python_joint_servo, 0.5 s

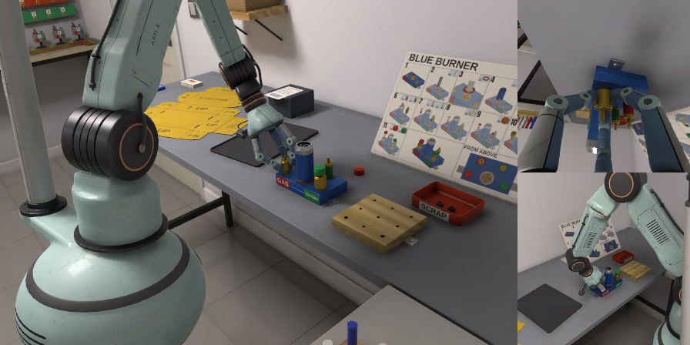R joints -13 25 120 -47 49 77, 380 -43 916, -4 -54 -84, 90 -38 21, 24, tips 0 -18 146, 17 10 146, -19 11 147. Torso joints 276. Base. Camera -367 -664 1404, 64 61 -46, 65 -75 -9
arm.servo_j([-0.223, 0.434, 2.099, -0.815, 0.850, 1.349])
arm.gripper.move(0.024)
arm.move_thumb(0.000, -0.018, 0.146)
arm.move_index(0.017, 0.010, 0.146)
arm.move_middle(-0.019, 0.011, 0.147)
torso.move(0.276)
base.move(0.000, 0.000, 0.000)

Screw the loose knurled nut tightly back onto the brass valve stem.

arm.servo_j([-0.223, 0.436, 2.099, -0.821, 0.853, 2.428])
arm.gripper.move(0.008)
arm.move_thumb(0.000, -0.014, 0.144)
arm.move_index(0.009, 0.008, 0.143)
arm.move_middle(-0.011, 0.003, 0.142)
